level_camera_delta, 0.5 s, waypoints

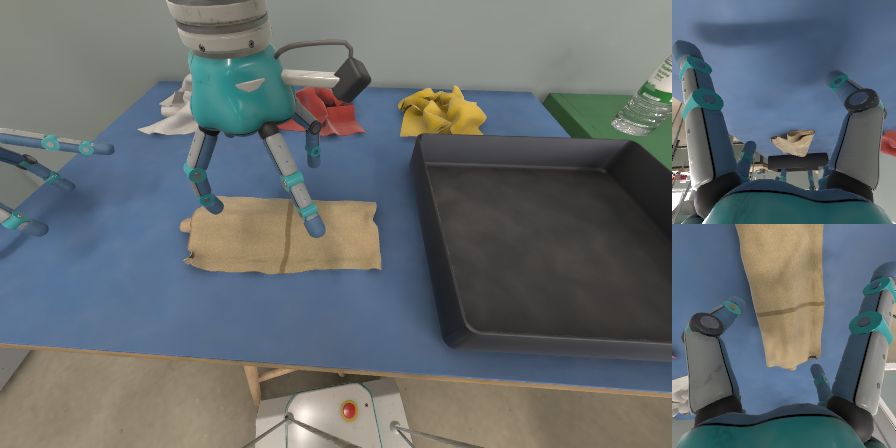R -74 189 211, 0 100 -1, -80 0 -60, 105, tips 0 -59 123, 96 0 109, 0 59 123, -96 0 108. L -350 230 215, 44 90 -4, -51 28 81, 110, tips 0 62 123, 93 0 111, 0 -62 123, -93 0 111. Base. Head -9 52. Camera 278, 0 79 62, 100 0 0

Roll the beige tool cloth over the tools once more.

R495502504500493500501t500500500m500500500r500500500 L499503502495489497501t500500500i503500497m500500500r497500497 B500500500
